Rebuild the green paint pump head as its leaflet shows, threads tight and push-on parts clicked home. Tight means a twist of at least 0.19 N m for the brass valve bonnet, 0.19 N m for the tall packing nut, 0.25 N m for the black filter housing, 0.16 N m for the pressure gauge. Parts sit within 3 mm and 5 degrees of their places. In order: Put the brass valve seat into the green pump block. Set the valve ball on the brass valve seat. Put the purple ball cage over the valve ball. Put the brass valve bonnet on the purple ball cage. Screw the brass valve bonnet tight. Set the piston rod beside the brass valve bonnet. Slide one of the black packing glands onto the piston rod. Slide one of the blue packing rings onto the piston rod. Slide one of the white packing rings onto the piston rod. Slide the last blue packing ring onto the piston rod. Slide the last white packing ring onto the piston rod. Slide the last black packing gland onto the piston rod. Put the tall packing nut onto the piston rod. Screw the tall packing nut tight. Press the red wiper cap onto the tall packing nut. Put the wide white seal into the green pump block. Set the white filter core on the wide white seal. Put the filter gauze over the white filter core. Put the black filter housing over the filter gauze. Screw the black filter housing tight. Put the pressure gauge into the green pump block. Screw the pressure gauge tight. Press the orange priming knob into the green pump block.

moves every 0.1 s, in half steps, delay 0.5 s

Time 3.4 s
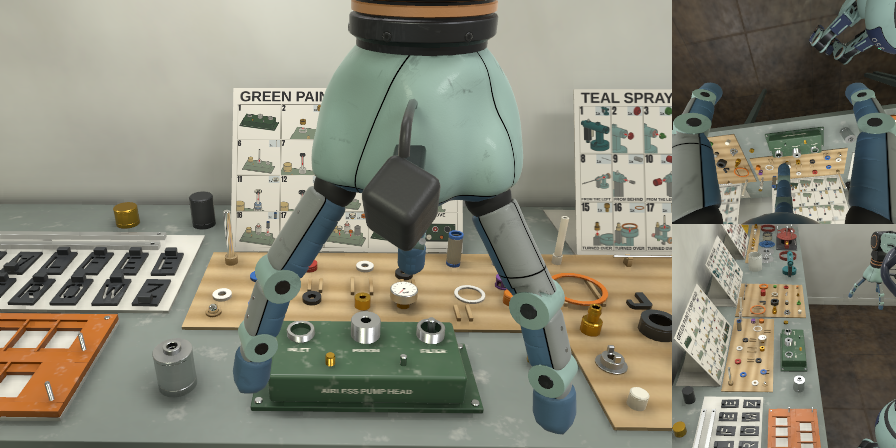C526 R508544312499600500424499565142t500418647i571541647m429541647e424466298

hold
B502499504
B507498513
B515497525
B522495537
B529494549
B534493559
B539493566
B542493571
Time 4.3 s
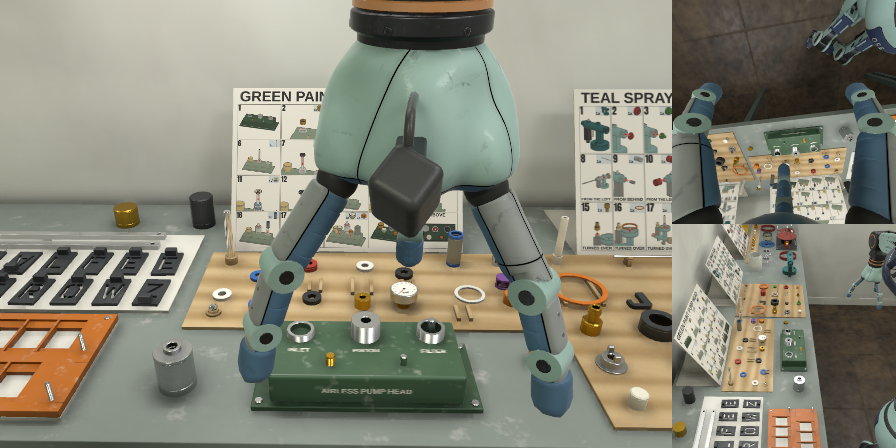C526 R509544316499600500422499563142t500418647i571541647m429541647e425466299

B544492574
B544492575
B543492575
B541493572
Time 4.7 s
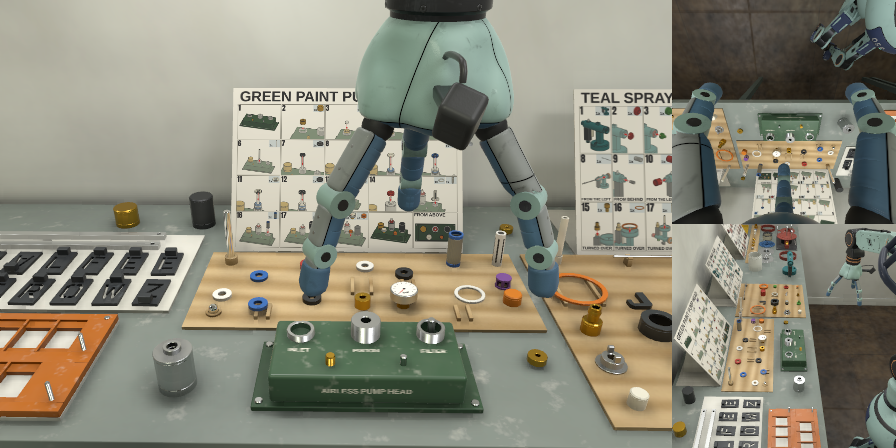C526 R515544344499600500412499548142t500418647i571541647m429541647e436466313

B538493565
B533493557
B528494548
B522496538
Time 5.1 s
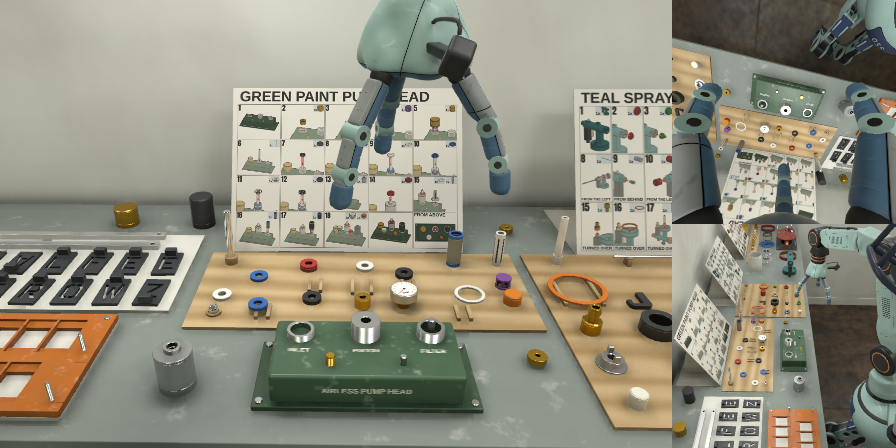C526 R516544376499600500404499529142t500418647i571541647m429541647e443466327

B515497525
B507498513
hold
hold
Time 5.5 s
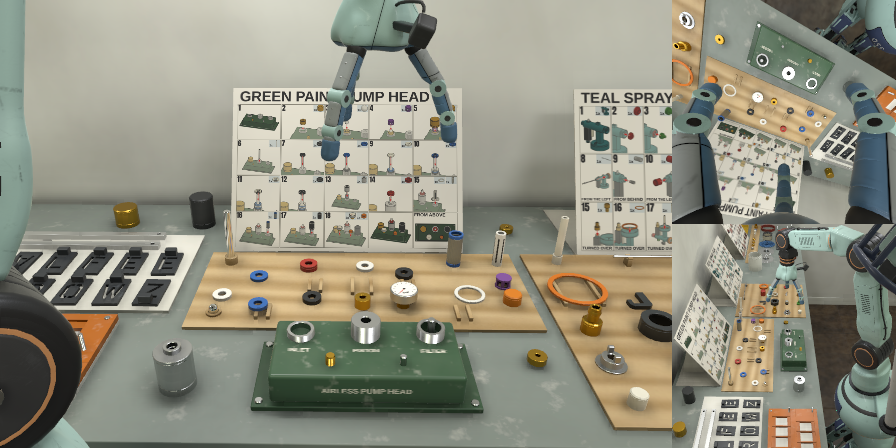C526 R509544409499600499400499509142t500418647i571541647m429541647e449466348

hold
hold
hold
hold
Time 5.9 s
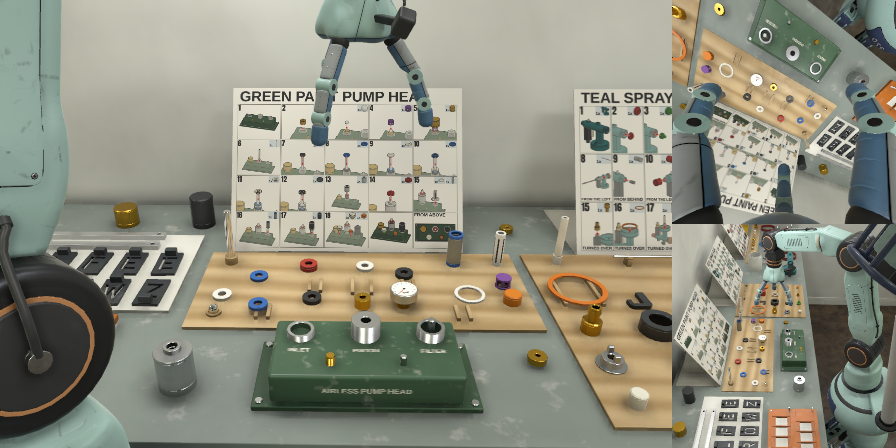C526 R506544416499600499400499504142t500418647i571541647m429541647e449466353

hold
hold
hold
hold
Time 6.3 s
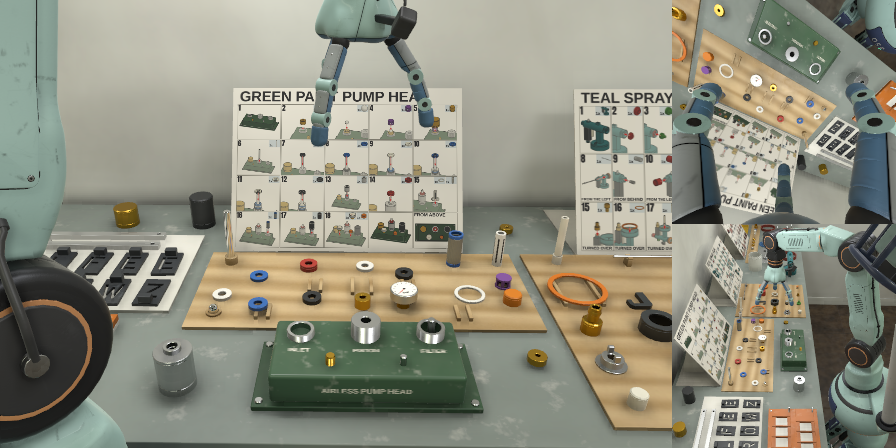C526 R506544416499600500400499504142t500418647i571541647m429541647e449466352

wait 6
R501522506500512500500t500507500i494497500m506497500
R503548512500522500500t500512500i490494500m510494500
R504576519500526500500t500511500i490494500m510494500
R506594522500526500500t500509499i491495499m509495499
R506600522502526499500t500506500i491495500m509495500
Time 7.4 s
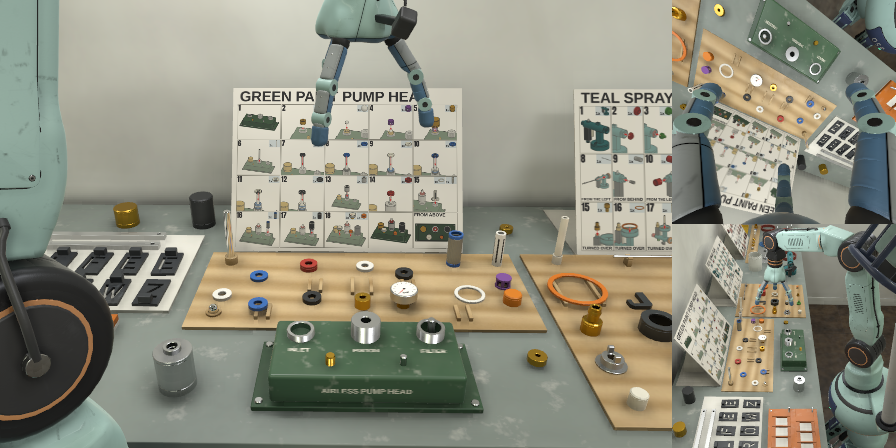C526 R506544416499600500400499504142t500418647i571541647m429541647e449466352

R504600523502526499500t500505500i490495500m510495500
R504602523502526499500t500505500i490494500m510494500
R504602523502526499500t500507500i490494500m510494500
R504600523502526499500t500508500i490494500m510494500
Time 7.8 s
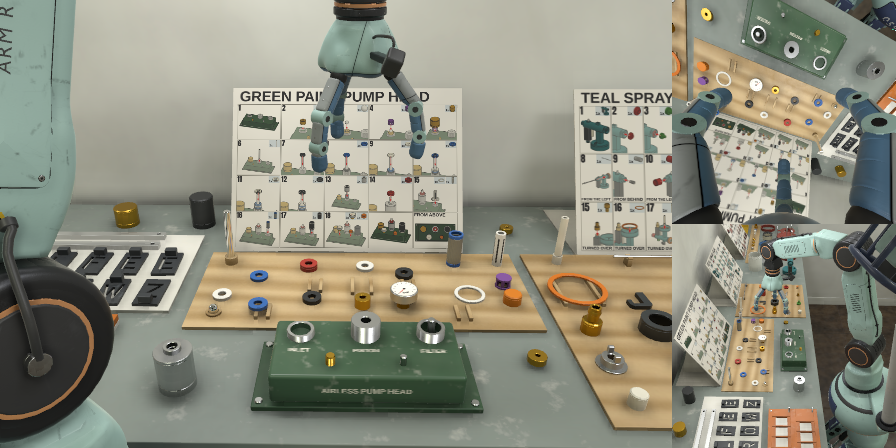C526 R507559419499600499402499522122t500431647i560534647m440534647e453468358

R506600522502526499500t500508500i490494500m510494500
R505600520502526499500t500508500i490494496m510494496
R504598519502526499500t500508500i490494492m510494492
R504584514500522500500t500509500i489494487m511494487
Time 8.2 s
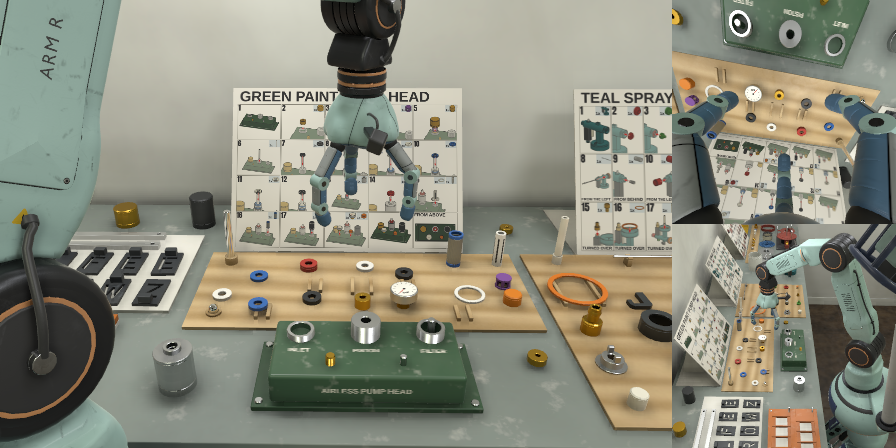C526 R508579424499600500408500539102t500437647i549529647m451529647e459471365

R502562508500516500500t500510498i490494489m510494489
R499532503502510499500t500512493i496497494m504497494
R500510500t500512489i497498497m503498497
Rt500512488i497499499m503498499
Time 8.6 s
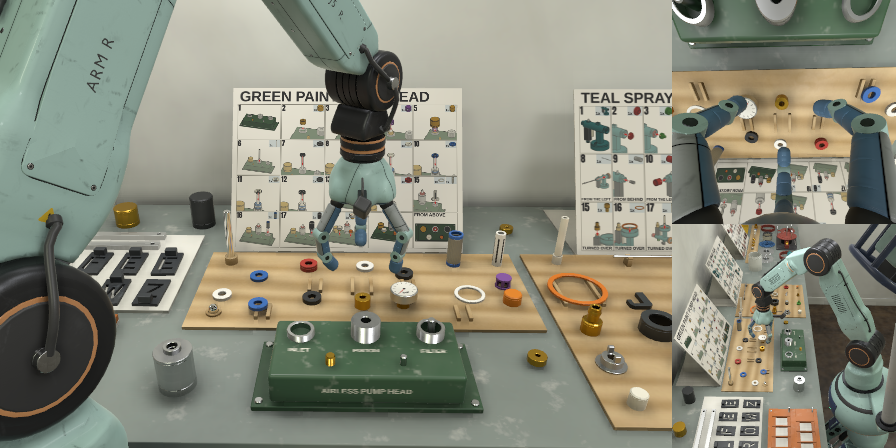C526 R509604429500600500419500558073t500448647i536520643m464520643e468482380

Rt500511493i498499498m502499498
Rt500507499i490495495m510495495
Rt500498501i499499500m501500500
Rt500498498
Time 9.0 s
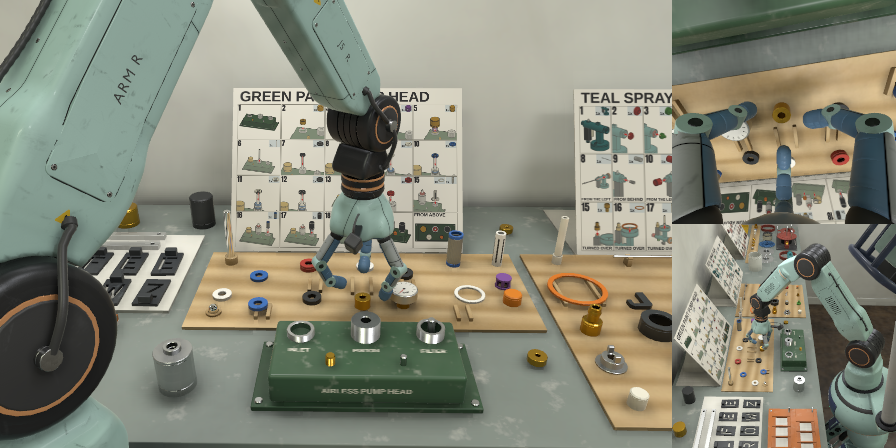C526 R509612430500600500424500565052t500460643i527515633m473515633e471486384

Rt500500498
Rt500503498
Rt500504499i493496497m507496497
Rt500501499i500501500m500500501
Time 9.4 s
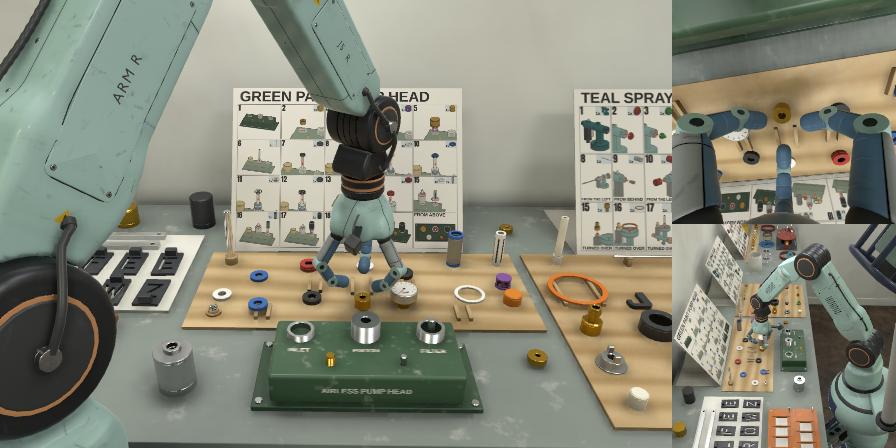C526 R509612430500600500424500565036t500472635i522513630m478513630e471486384

Ri501501501
Rm496502502
hold
Rt500500501
hold
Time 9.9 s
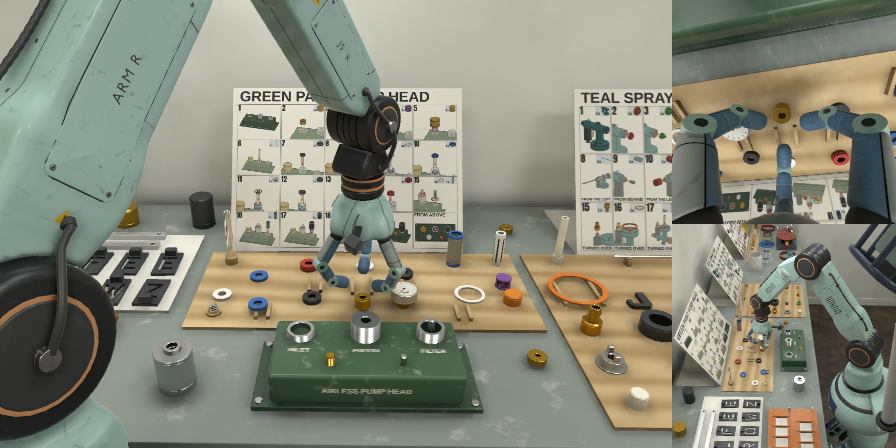C526 R509612430500600500424500565035t500472632i521512631m479512631e471486384

hold
hold
R501516497t500506500i496497500m505497500
R501530497
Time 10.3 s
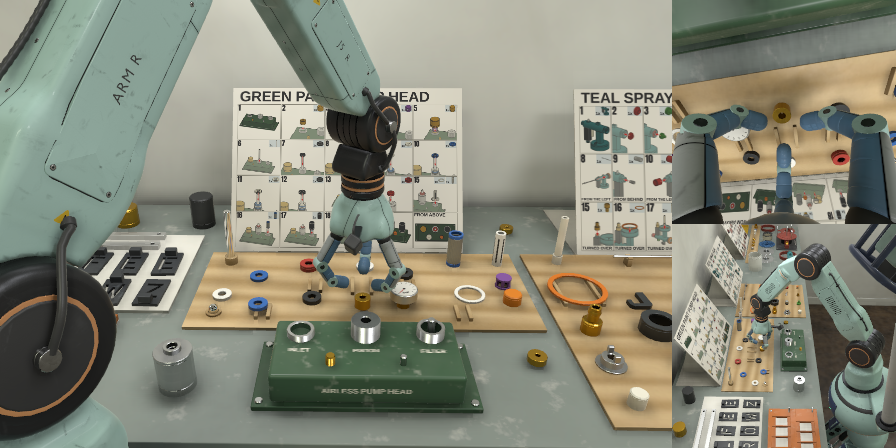C526 R509612430500600500424500565040t500472633i524514633m476514633e471486384

R502532499i495497500
R500526500t500503500i495497500m505497500
R500514500t500503500i495497500m505497500
Ri495497500m505497500
Rt500503500i495497500m505497500
Rt500504500i495497500m505497500
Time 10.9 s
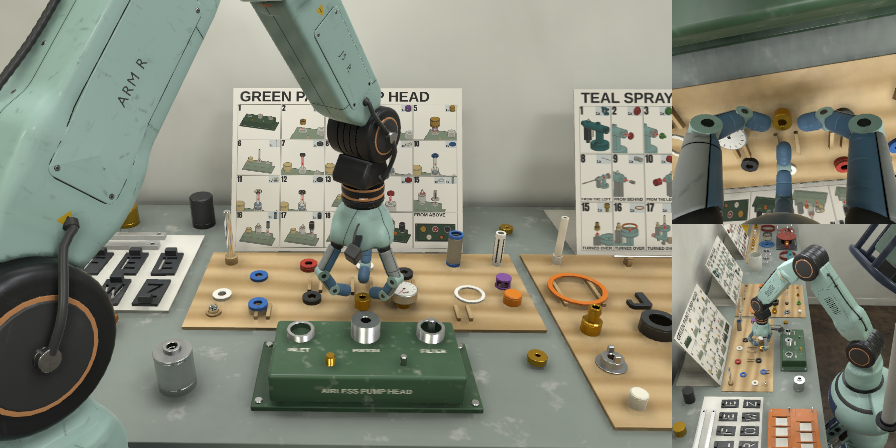C526 R509616429500600500424500565031t500477633i521512633m479512633e473487385

Rt500504500i495497500m505497500
Rt500501499i498499498m502499498
Rt500503497i494497495m506497495
hold
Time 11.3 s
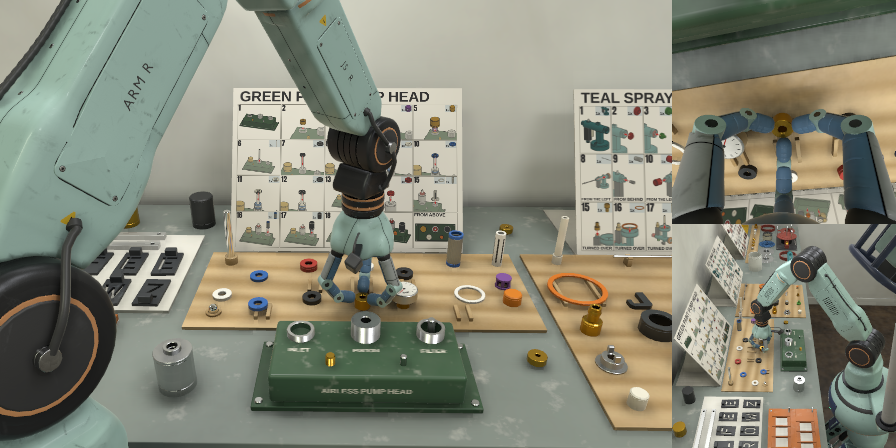C526 R509619429500600500424500565020t500480633i515508633m485508633e474489387

Rt500504497
Rm507496495
Rt500505497i493496496m508496495
Ri492496495m508495494
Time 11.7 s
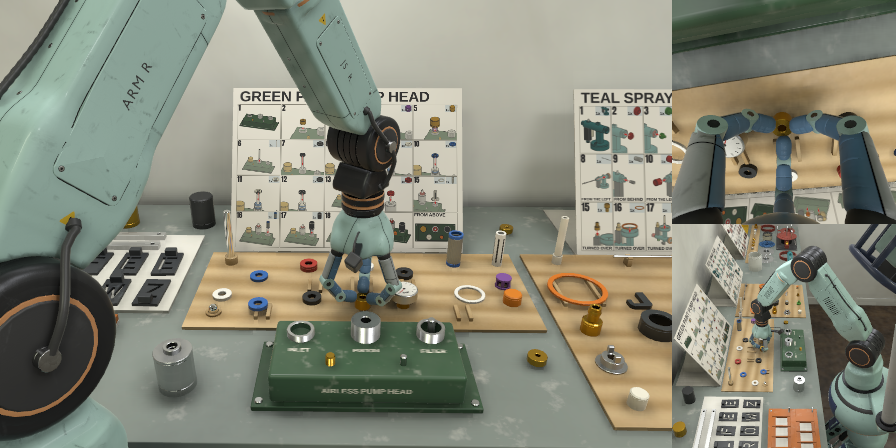C526 R509619430500600500424500565018t500481633i514508633m486508634e474489387

R499496498
R495476491t500507496i491495494m510495493
R486454480
R469444458
R453442439
R446446427
R444452424
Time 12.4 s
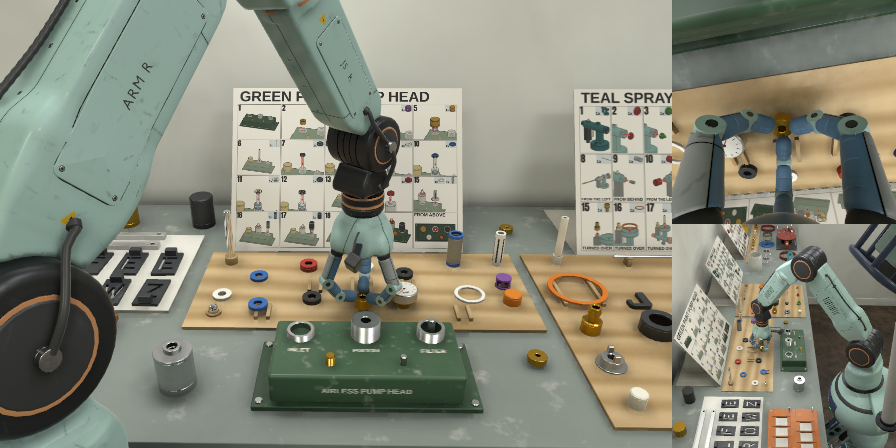C526 R509618429500600500424500565018t500481633i514508633m486508633e474489387

R443456422
R445462426
R456486440
R471508462
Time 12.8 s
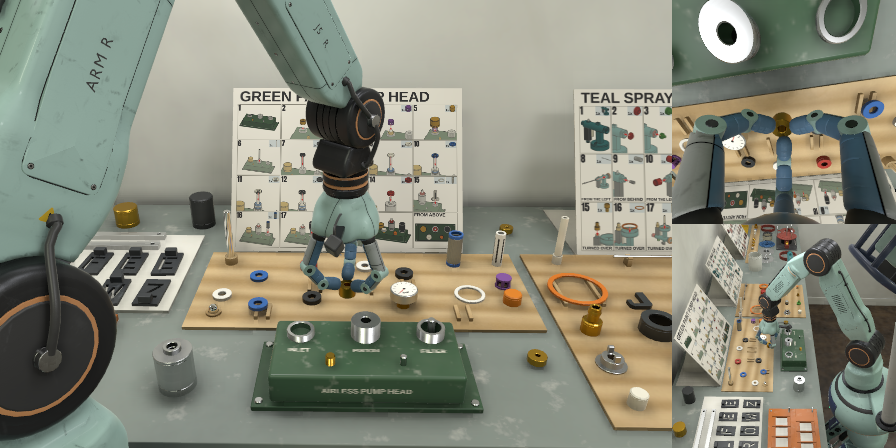C526 R500605417500600501424500565018t500481633i514508633m486508633e463476373

R485512483
hold
hold
hold
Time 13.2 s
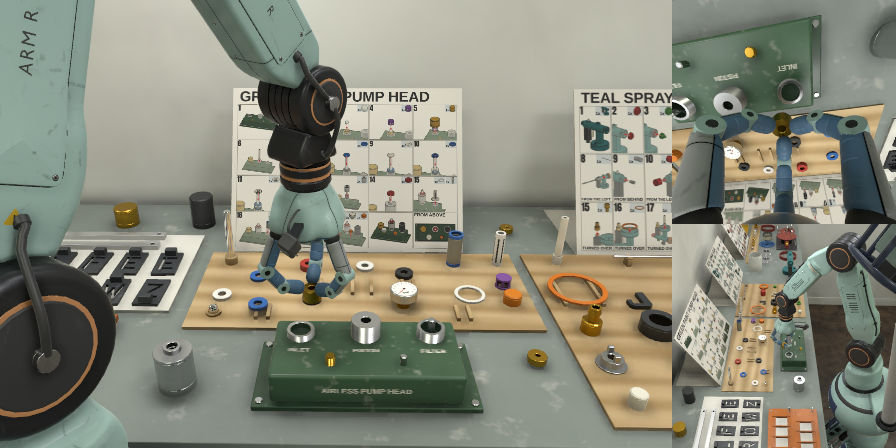C526 R489598401500600501424500565018t500481633i514508633m486508633e452468359

hold
hold
Ri490495493m510493493
hold
hold
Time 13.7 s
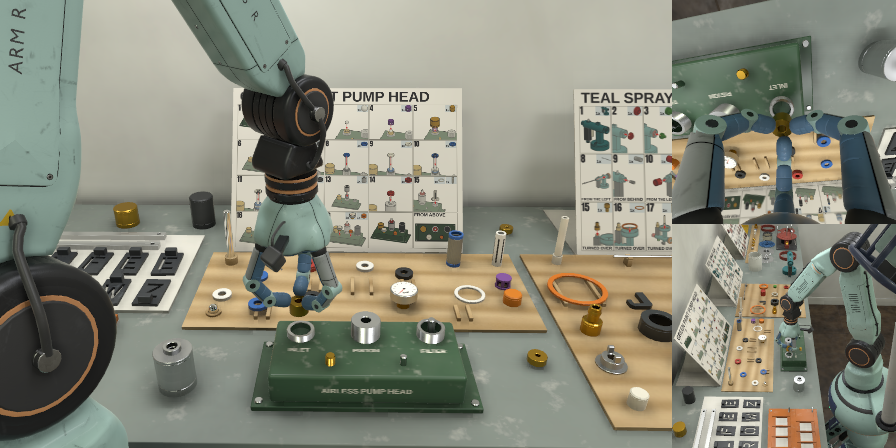C526 R487599399500600500424500565018t500481633i514508633m486508633e452468358

R501518497
R502536496500502500500
R501534497500516500500
R500522500500532500500
R500516500500532500500
R500516500500526500500
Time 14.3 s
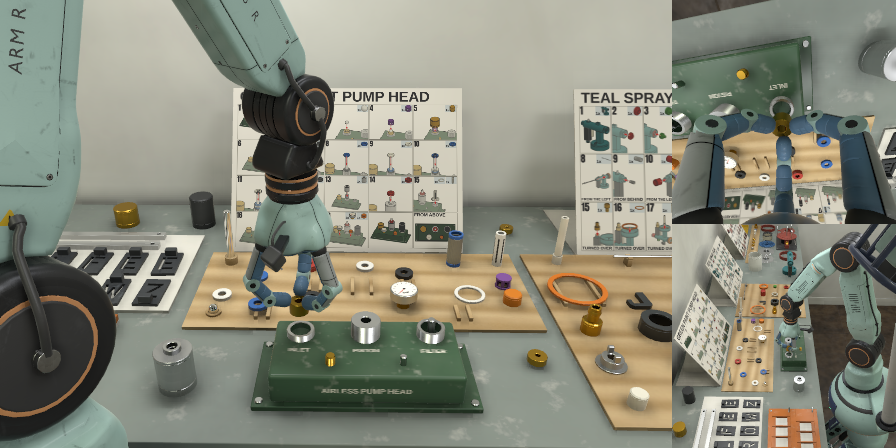C526 R487599399500600500424500565018t500481633i514508633m486508633e453468359

R500510500500514500500
hold
hold
Rt500505497i493496495m508495495
